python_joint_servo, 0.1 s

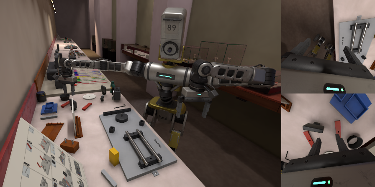R joints 130 98 -118 82 -95 99 -25, 312 -610 928, 2 1 -100, 18 -98 -1, 48. L joints 120 51 -100 113 -68 95 -89, 381 199 1031, 0 0 -100, 50 -87 0, 110. Torso joints 356. Base. Camera 1008 204 1354, -86 -35 -38, -40 91 7
right.servo_j([2.261, 1.702, -2.068, 1.428, -1.666, 1.733, -0.438])
right.gripper.move(0.048)
left.servo_j([2.087, 0.894, -1.744, 1.975, -1.184, 1.657, -1.550])
left.gripper.move(0.110)
torso.move(0.356)
base.move(0.000, 0.000, 0.000)

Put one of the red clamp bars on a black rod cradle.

right.servo_j([2.200, 1.671, -2.105, 1.264, -1.658, 1.637, -0.529])
